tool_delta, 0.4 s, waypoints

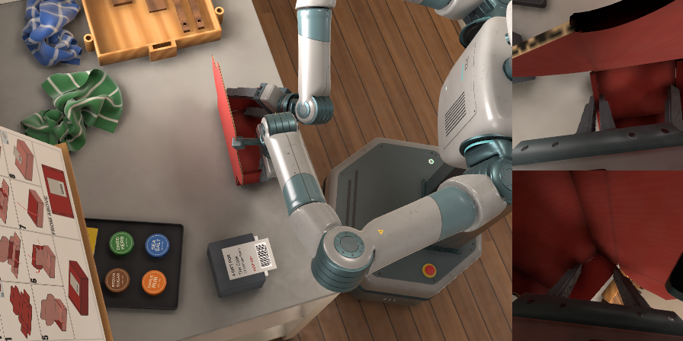R 132 1561 836, -62 68 40, -66 -72 21, 77. L 196 1573 643, -1 100 0, -23 0 97, 9. Base. Camera 1616, 10 92 38, 99 -11 0

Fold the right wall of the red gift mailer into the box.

R493509505504515481497 L502500502500499501491 B500500500
